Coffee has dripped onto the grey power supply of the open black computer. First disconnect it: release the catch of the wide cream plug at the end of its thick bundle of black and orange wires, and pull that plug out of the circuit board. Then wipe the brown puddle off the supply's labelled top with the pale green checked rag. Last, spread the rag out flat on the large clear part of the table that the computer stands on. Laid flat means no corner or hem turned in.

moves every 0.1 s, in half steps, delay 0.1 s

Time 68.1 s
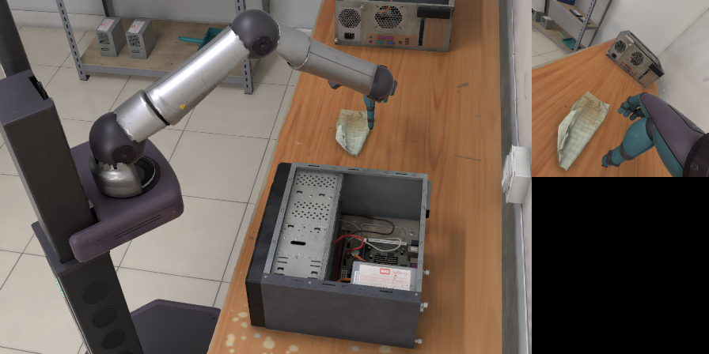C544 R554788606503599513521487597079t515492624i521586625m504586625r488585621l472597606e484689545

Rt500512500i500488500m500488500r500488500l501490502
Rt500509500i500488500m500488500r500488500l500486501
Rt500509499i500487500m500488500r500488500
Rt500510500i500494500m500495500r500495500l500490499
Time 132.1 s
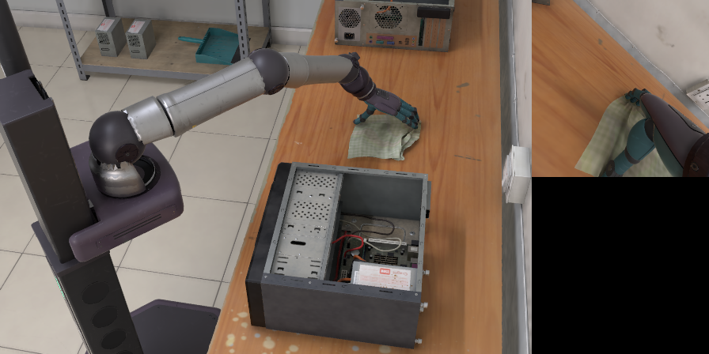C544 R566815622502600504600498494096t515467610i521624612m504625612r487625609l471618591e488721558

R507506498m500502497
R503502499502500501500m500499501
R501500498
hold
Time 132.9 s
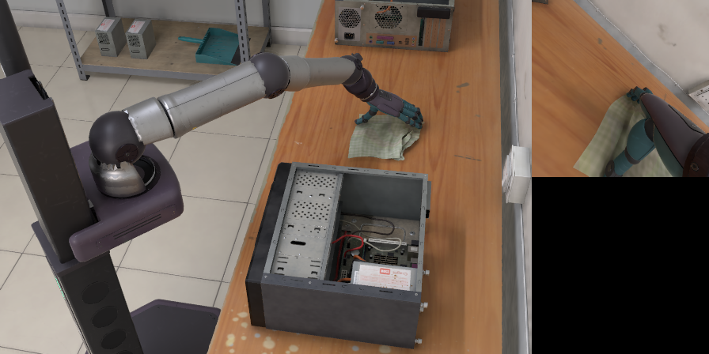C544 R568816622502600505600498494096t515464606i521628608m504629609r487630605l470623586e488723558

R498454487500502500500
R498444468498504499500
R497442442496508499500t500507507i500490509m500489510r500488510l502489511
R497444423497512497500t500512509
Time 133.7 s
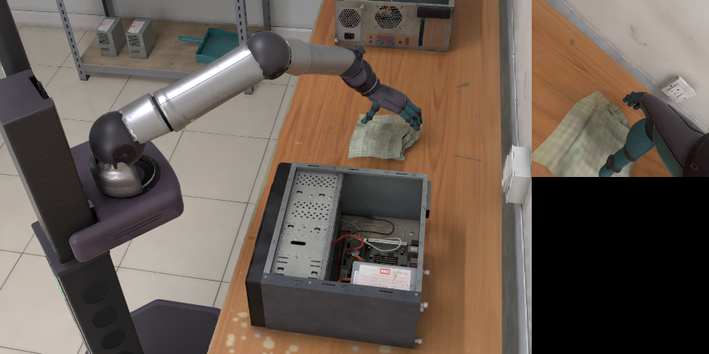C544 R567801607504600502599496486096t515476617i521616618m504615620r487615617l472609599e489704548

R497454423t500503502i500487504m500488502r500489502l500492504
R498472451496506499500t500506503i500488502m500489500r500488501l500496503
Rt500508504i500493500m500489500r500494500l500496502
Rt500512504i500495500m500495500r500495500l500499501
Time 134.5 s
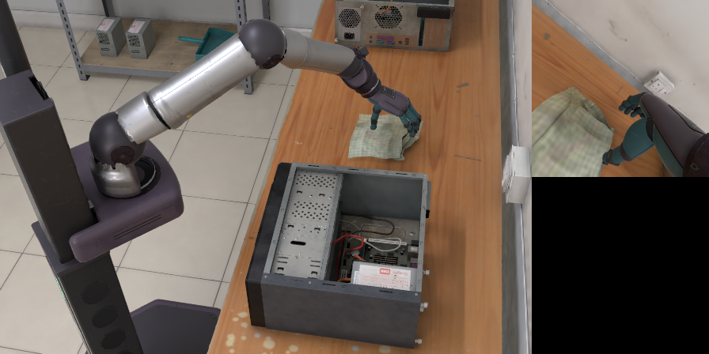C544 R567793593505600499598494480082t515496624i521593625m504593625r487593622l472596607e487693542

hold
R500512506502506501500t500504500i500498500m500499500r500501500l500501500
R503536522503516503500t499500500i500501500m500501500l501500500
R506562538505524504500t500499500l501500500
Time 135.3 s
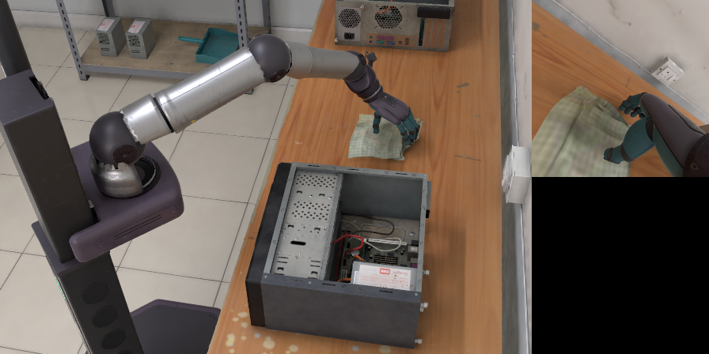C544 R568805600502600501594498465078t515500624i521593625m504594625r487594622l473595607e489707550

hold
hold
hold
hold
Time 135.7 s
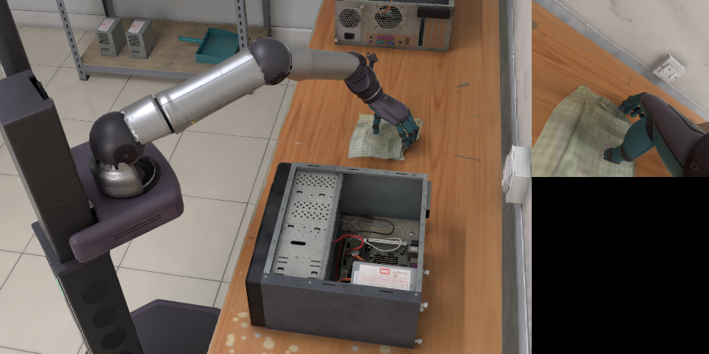C544 R568807602502600502593499463078t515500624i521593625m504594625r487594622l473594607e489709551

hold
R500496500
hold
hold
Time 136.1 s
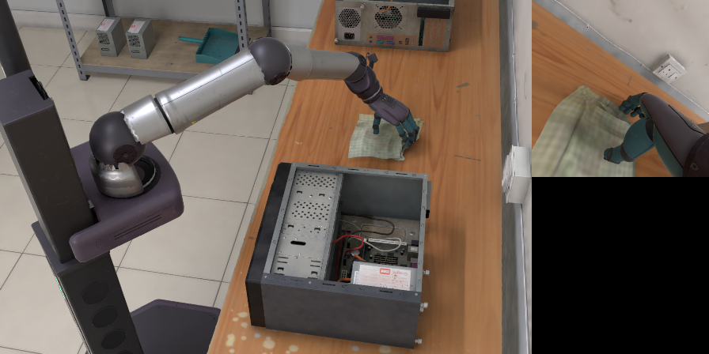C544 R568806602502600502593499463078t515500624i521593625m504594625r487594622l473594607e489709551

hold
R499512497
R499524497
R499530497
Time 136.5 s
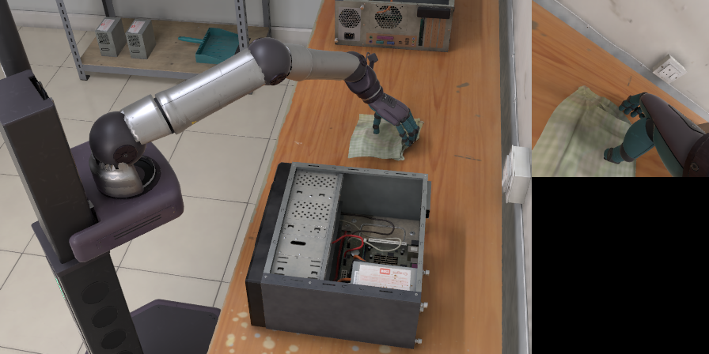C544 R568807602502600502593499463078t515500624i521593625m504594625r487594622l473594607e489710551

R498526499
R498514499
R498506499t500497500i500503500m500503500r500503500l499503499
R501502496
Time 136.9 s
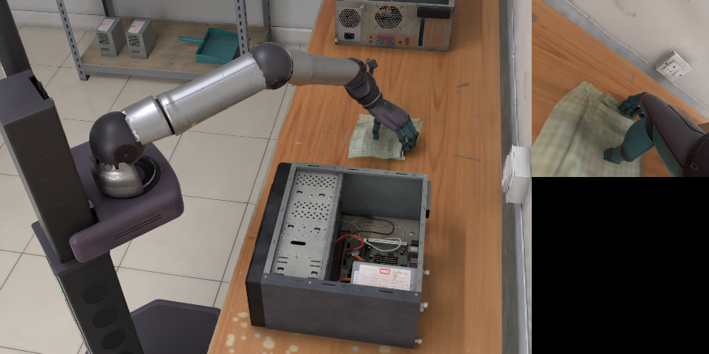C544 R568811602502600502593499463078t515500624i521593625m504594625r487594622l473594607e490713552

R504500495t500495500i500505500m500506500r500505500l499505498
R506500494m500505500
R506500494t500494500i500505500m500508500r500505500l500504498
R506502496t500495499m500506500
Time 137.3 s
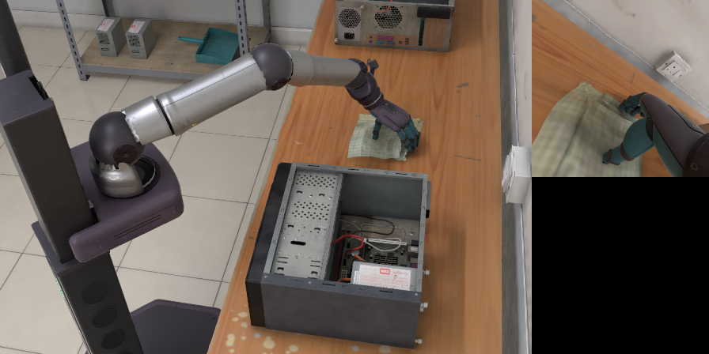C544 R569811602502600502593499463089t515495624i521599625m504599625r487599622l472599605e490714552

R506502496t500493498i500505499m500508500r500505500l500504498
R508502496t500495498m499506500
R508504496t500495498i500505498m499508499r500506499l500504497
R508504494t500498499r500504499
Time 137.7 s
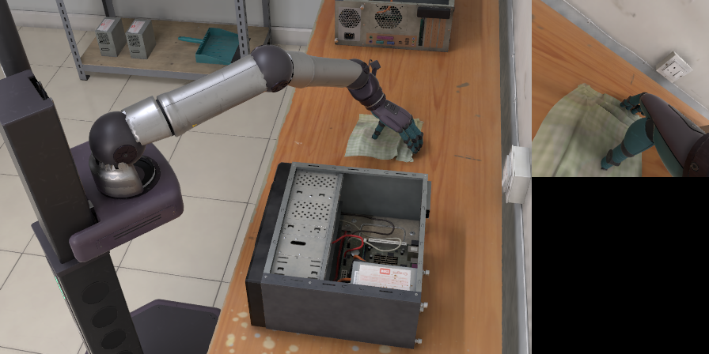C544 R570812601503600502593498463096t515488623i521604625m504608625r487605622l472603603e490715552

R506504496t500497499i500505498m500507498r500506498l500504497
R506504494t502497499i500504498m500504498l499507495
R506504496t502498499l500504497
R506504494t500495496i500504497m501503496r500504498l499507495
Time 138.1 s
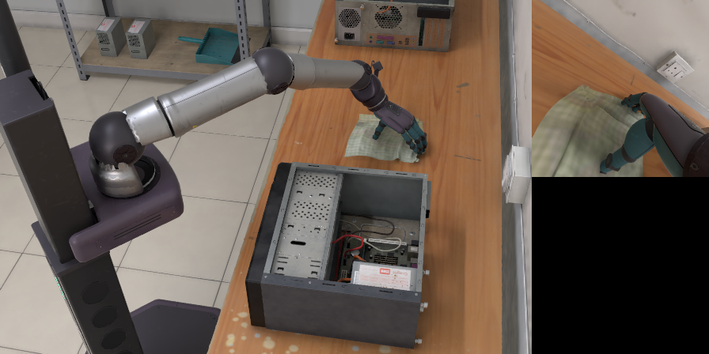C544 R572812601502600502593498463096t515484621i521609623m503615623r487610620l472604602e490716552

R506504496t499495495i500505497m501504496r500504497l500506496
R506504496t499493495i500506497m501505496r500505496
R506502496t499494496m500503497
Rt500499500l499504497
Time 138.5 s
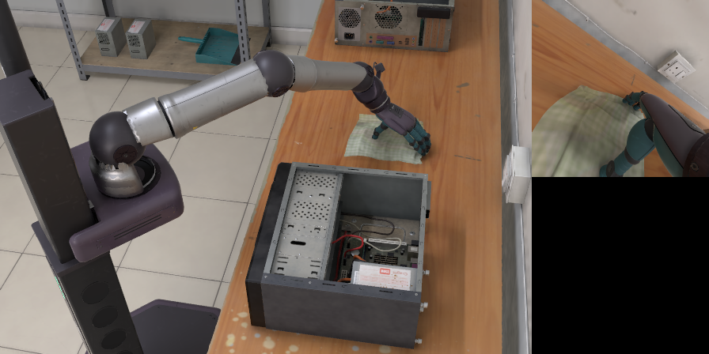C544 R573813600502600502593499463096t515477616i522615619m504619618r487616616l472611598e491718552

R503500497t500502502m500498501
Rm500497502l500502498
Rt500502501i499496502m500499500r500497503l500497502
Rt500508503i499492503m500498500r500494504l500494504
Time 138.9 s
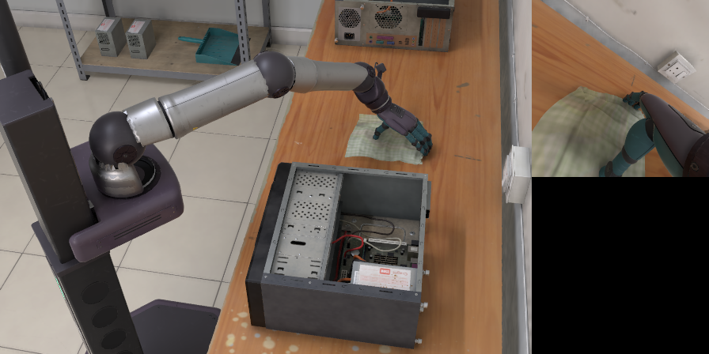C544 R574813600502600502593499463096t515477617i522616619m504618618r487617615l472613596e491718552

R499498497t500511504i499491503m500498500
R498482499t500508503i500494502r500496502
R501466503498496499500t500504501i500498501
R513460513498484499500
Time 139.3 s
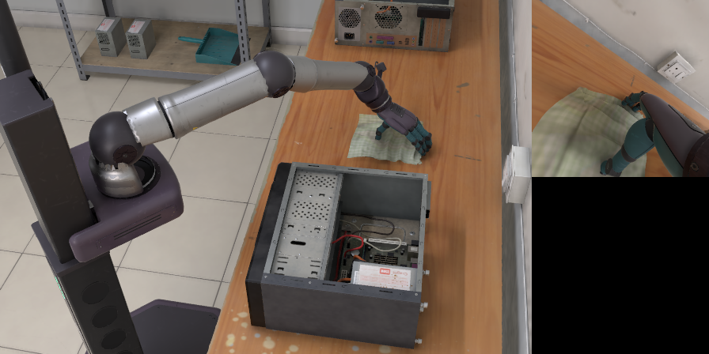C544 R574812600502600502593499463096t515485620i521608622m504616618r487611619l472608599e491718551

R525462526498468499500t500498500i500500501m500497503r500494502l500496503
R534474535497458501500t500506505i500493504m500491507r500488502l501490506
R537480540497454501500i500492503m500490506
R538482543499452502500t500509504i500489503m500488504r500487500
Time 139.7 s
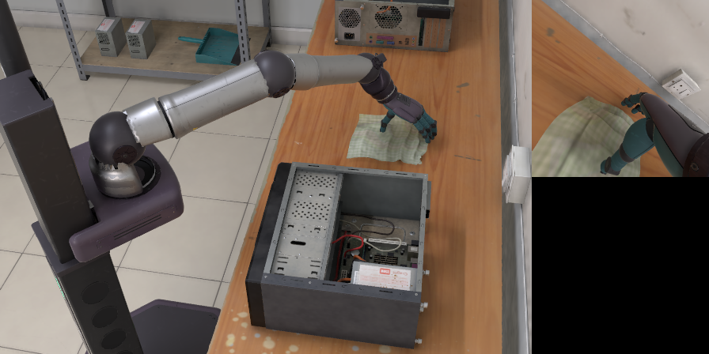C544 R578807604501600501598499480096t515486622i521606624m504611623r487602621l472601604e491717550

R537482540499454502500t500510501i500490500m500488501r500488500
R525488526500468500500t500508501i500488500m500488501r500488500l500499501
R513494513t500507500i500489500m500488500r500489500l499508496
Rt500511500i500489500m500488500r500495500
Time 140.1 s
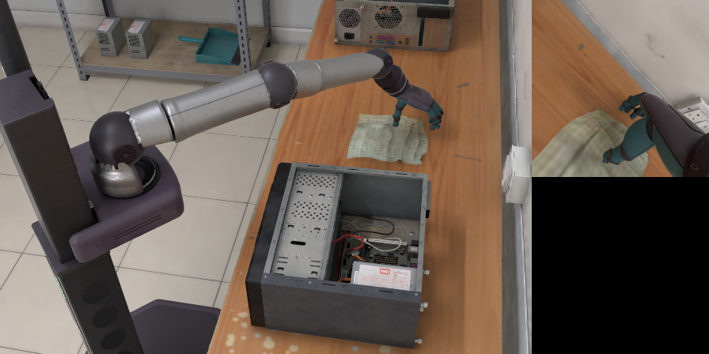C544 R584804611500600500600500503081t515497625i521591625m504596625r487588622l472598606e492725551

Rt500511500i500495500m500488500r500496500
R498498499500500500500t500511500i500496500m500495500
Rt500503500m500495500
Rt500503500
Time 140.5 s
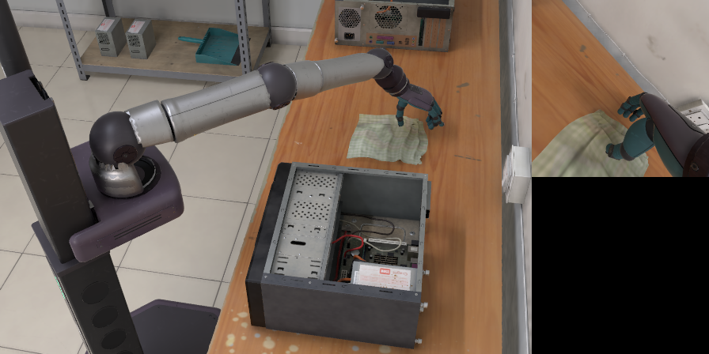C544 R584804611500600500600500504059t515510625i521583625m504584625r487582622l471606601e492726551

R497498497t500503500i500497500l500499501
Rt501517498i500491499m500496499
Rt500504500i500497500m500498500l501492505
R496498499500498500500t500491500i500509500m500507500r500507500l501486507
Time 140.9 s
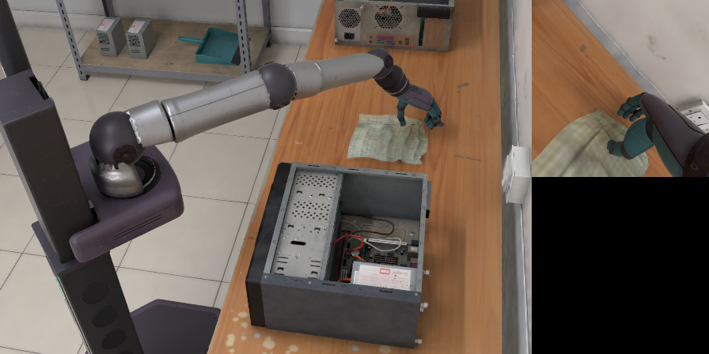C544 R584804611500600500600500504045t516519624i520577625m504580625r487582622l471604602e492726551

R482504509500494500500t499473500i501524500m500520500r500516500l500497502
R468510519501488498500t500474499i501525499m500523500r500519500l500505497
R455516527501484498500t500482499
R452518528501484498500r500509500
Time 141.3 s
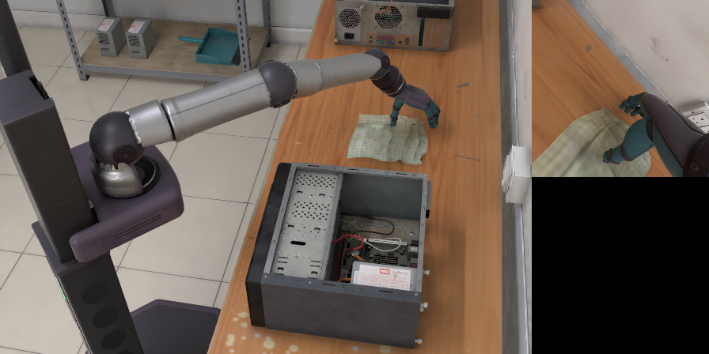C544 R581805613501600500600499508092t515494624i521601625m504600625r487599622l472599605e492724551

R464512519500488500500
R480506510
hold
hold
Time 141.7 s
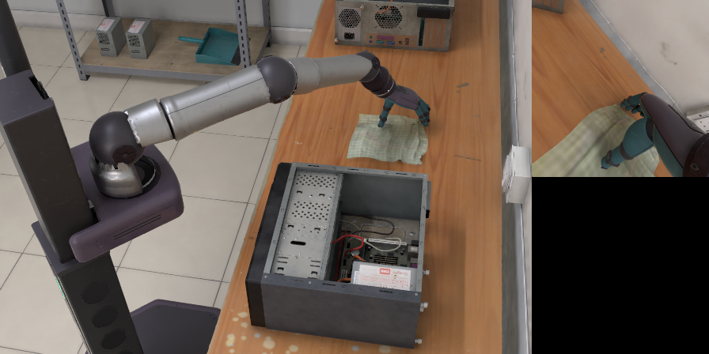C544 R576808616501600500599499515096t515489623i521605624m504604625r487605622l473600605e492721550

hold
R499508497
R499516497
R498524499
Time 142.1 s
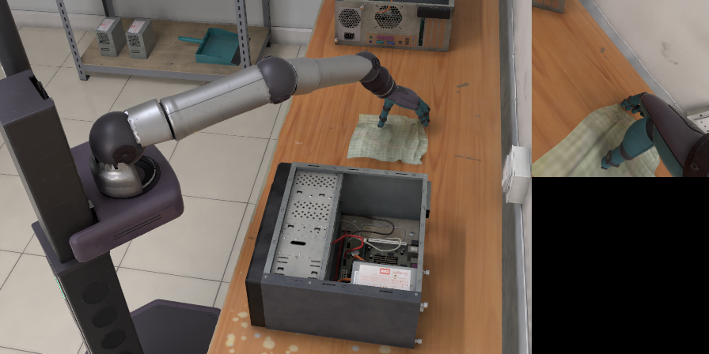C544 R576808616501600500599499515096t515489623i521605624m504604625r487605622l473600605e492721550

R498522499
hold
R501506498t500498499i500502499m500503499r500502499l499505497
R501504498
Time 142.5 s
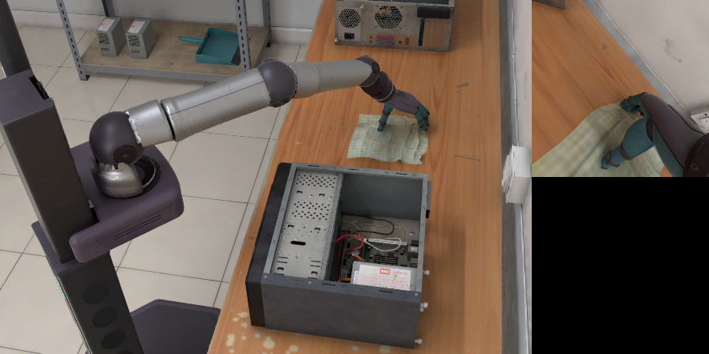C544 R576811617501600500599499515096t515489623i521605624m504604625r487605622l473600605e492724551

R503504499t500497499i500504499m499506499r500504498l499507496
R504504499t500496499i500503499m499506499
R504504499t500498499i500503499m499506499r500503499l500504498
R505506498t500495497i499503498m500506497r500504498l500504497
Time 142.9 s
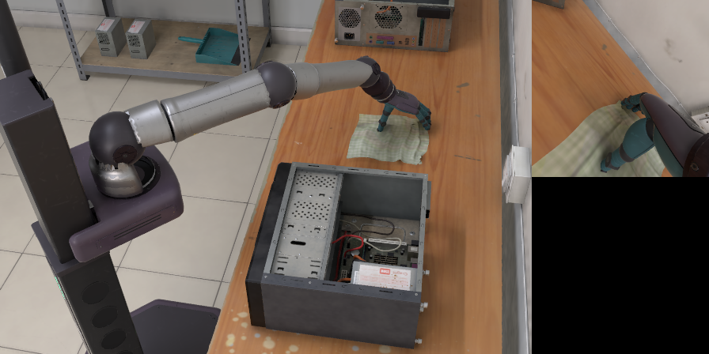C544 R576812617501600500599499515096t515486622i522608623m504609624r487609620l472605602e492725551

R505506498500498500500t500495496i499505497m500507496r500505497l500504497
R507506498t500494495m500506496l500506496
R506504500t500493495i500505497m500507496r500505497l500506495
R504502501t500494495i500504497m500502498
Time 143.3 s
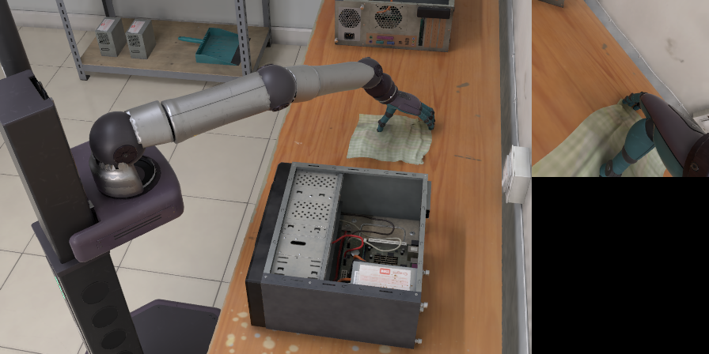C544 R578813617501600500599499516096t515479617i521613620m503618619r487614617l472611598e491727552

R504502501t500496498i501506495m501501498r500505497l500505496
R504502501501498498500i501505496
R506502500t502497499i500506496m500503498r500505496l499504496
R504502499500498500500i500503498
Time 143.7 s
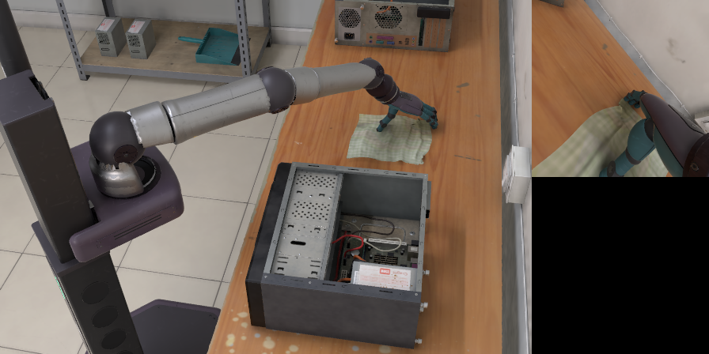C544 R579814617502600500599498516096t515474615i521619615m504619617r487620614l472617593e491730553

R504504499502498501500t500495497i500504497m500504496r501505496l499504496
R504504499i500502498m500503497l499504496
R506504500500498500500t500495496i500504497m500505496r500504496l499504496
R506504500500498500500t500496495l499503496
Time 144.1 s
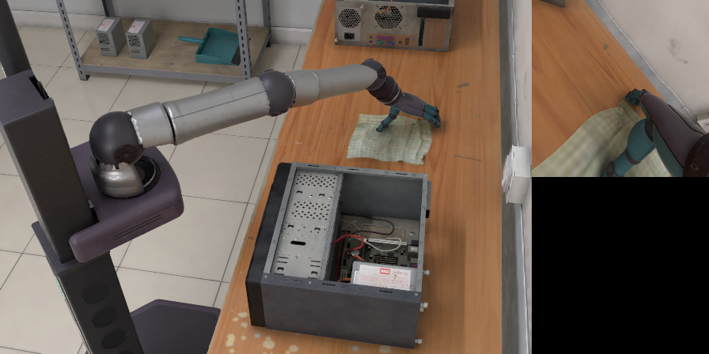C544 R580814618501600500598499517096t515469612i521623612m504624613r488625610l471620590e491732553

R504504501t500498497
R503502499t501500500
Rt500501502l500501500
hold
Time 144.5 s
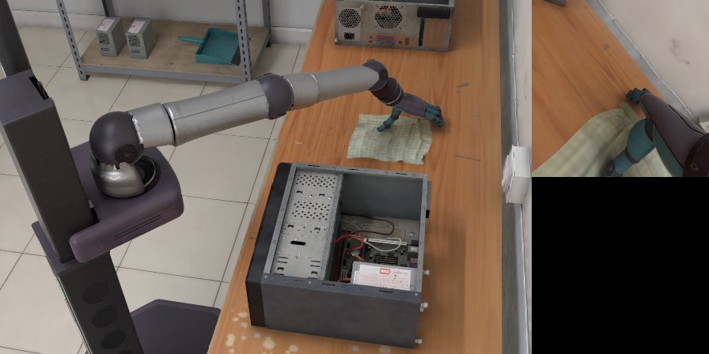C544 R581815618501600500598499518096t515466609i521626611m504627611r487627607l470622587e490735555

Rt500501501m500499500
Rt500502501
R499496497
R499482497
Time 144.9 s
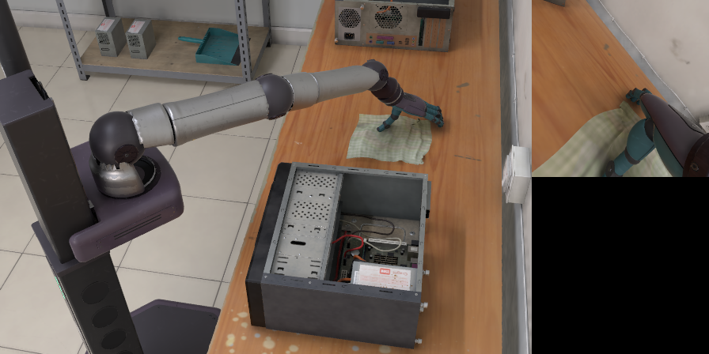C544 R581815618501600500598499518096t515466609i521626611m504627611r487627607l470622587e490736555

R498464493t500502502
R502452465501510498500t500501501
R501450430501520496500t500503503i500493505m500495505r500496504l501496504e521406450
R503456399499528496500t500509507i500487509m500489509r500490509l502491509
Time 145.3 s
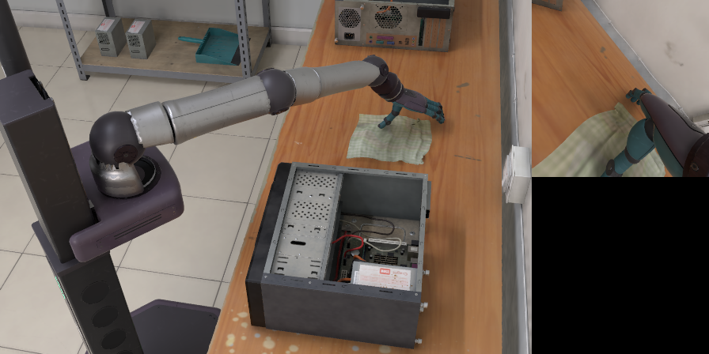C544 R581810616501600500599498516096t515468611i521626611m504626611r487627607l470622587e491731553

R503460387499532496500t500511508i500488509m500488509r500489509l501491509
R504464383499534496500t500509506i500488508m500487508r500488508l501490508
R504464383499534496500t500506502i500488506m500487506r500487507l500489508
R502464382499534496500t500504501i500487505m500488504r500487505l500490507
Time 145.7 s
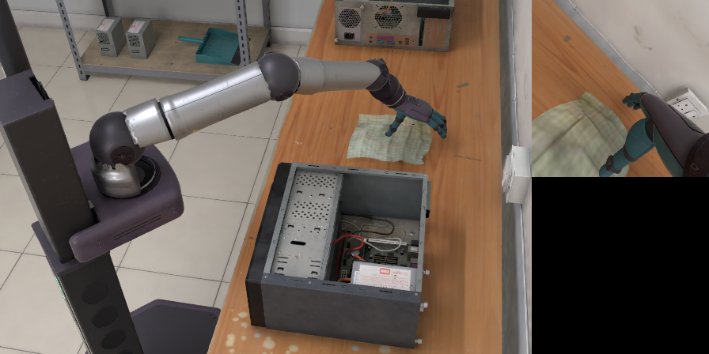C544 R582804600504600500600496500096t515478618i521613620m504614621r487615617l472612597e494714543

R502466389499532496500t500504502i500488503m500489502r500488503l500490506
R502476420499522496500t500506504m500489501r500489501l501492504
R500488458499512497500t500507504i500487501m500487501r500488500l501494503
Rt500512504i500488500m500488500r500489500l500498501
